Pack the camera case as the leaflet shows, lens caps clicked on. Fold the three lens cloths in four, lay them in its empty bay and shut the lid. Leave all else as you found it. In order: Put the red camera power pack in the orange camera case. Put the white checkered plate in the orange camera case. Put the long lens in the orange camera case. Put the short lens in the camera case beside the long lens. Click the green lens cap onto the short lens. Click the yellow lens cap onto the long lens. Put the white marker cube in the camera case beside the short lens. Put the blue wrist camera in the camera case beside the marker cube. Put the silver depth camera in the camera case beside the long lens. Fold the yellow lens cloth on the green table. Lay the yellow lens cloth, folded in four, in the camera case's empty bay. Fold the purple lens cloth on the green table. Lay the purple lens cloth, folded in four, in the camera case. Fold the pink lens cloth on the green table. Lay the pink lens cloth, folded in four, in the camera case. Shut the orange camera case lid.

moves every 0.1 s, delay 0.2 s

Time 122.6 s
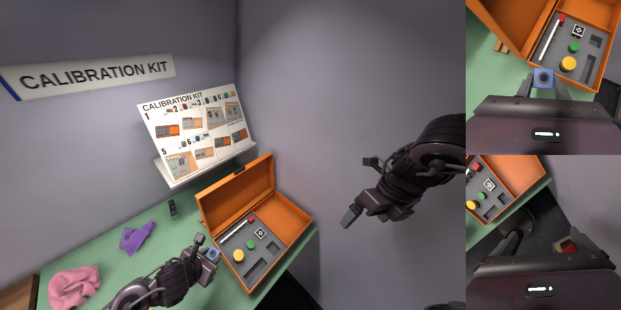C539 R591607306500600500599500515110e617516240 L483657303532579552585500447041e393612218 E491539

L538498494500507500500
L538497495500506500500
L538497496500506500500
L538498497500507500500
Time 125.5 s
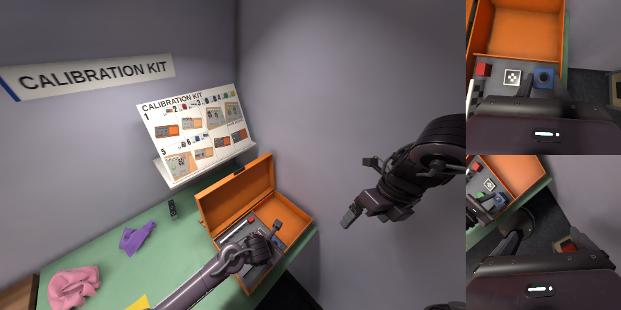C539 R590607306500600500599500514110e616516239 L540668314545581537564500423041e439628247 E491539

hold
L499500499
L499502499501501501500
L499504499
L499504499
L499504499
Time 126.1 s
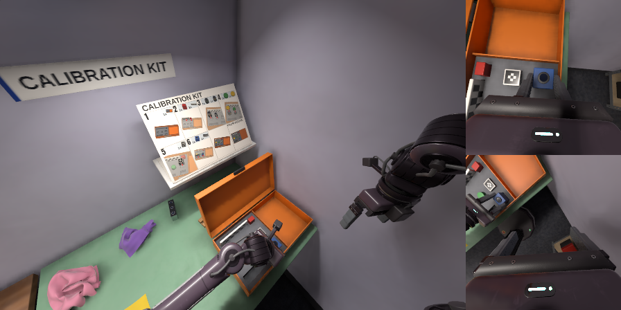C539 R590607306500600500599500514110e616516239 L540668314545581537563500423041e439627247 E491539

L499504499
L499505499
L499505499
L500504499
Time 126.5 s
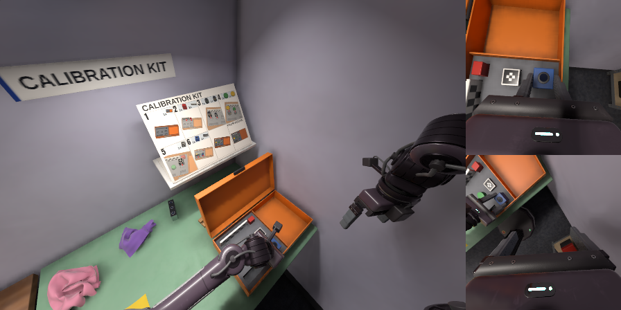C539 R590607306500600500599500514110e616516239 L540671314545581537563501422041e438627247 E491539

L500504499
L499504499
L499505499
L499504499
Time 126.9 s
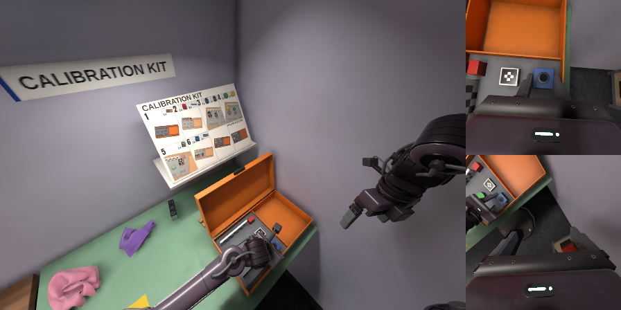C539 R590607306500600500599500514110e616516239 L540673314545581537563501422041e438627248 E491539

hold
hold
L499500499500500500510
L499499499500500500507
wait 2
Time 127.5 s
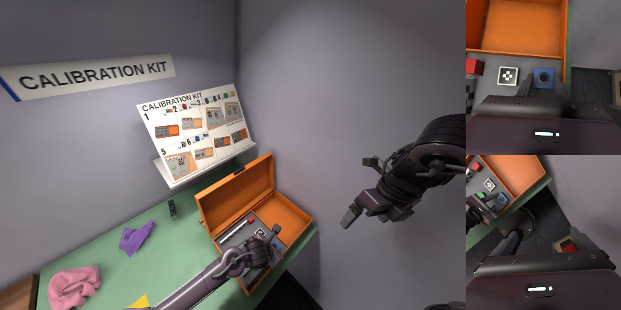C539 R590607306500600500599500514110e616516239 L540675314545581537563501422041e438627248 E491539

hold
hold
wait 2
L499489498
L498479497
